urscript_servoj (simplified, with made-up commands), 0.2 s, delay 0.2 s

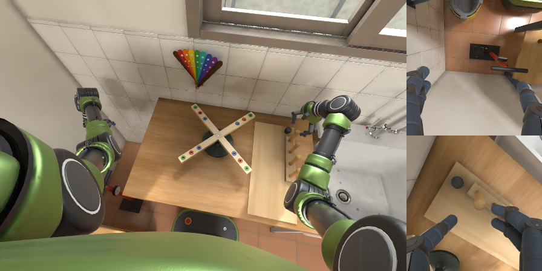R joints 20 20 87 34 -86 123, 609 -344 165, 0 0 -100, -75 -66 0, 51, tips 0 -34 146, 12 33 147, -12 33 147. L joints 41 33 50 -27 -113 -45, 442 593 63, 0 0 -100, -100 0 0, 126, tips 0 75 145, 12 -74 147, -12 -74 147. Torso joints 741. Camera 98 12 908, 46 9 -88, 19 -98 0
right: servoj([0.3453, 0.3537, 1.5177, 0.6003, -1.5006, 2.1513])
right: rq_move(153)
right: set_thumb([0.000, -0.034, 0.146])
right: set_index([0.012, 0.033, 0.147])
right: set_middle([-0.012, 0.033, 0.147])
left: servoj([0.7128, 0.5697, 0.8769, -0.4718, -1.9687, -0.7810])
left: rq_move(0)
left: set_thumb([0.000, 0.075, 0.145])
left: set_index([0.012, -0.074, 0.147])
left: set_middle([-0.012, -0.074, 0.147])
set_torso([0.741])

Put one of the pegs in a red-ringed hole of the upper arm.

right: servoj([0.3638, 0.3632, 1.4888, 0.6033, -1.4928, 2.1251])
right: rq_move(151)
right: set_thumb([0.000, -0.035, 0.146])
right: set_index([0.012, 0.034, 0.147])
left: servoj([0.7127, 0.5691, 0.8779, -0.4722, -1.9691, -0.7811])
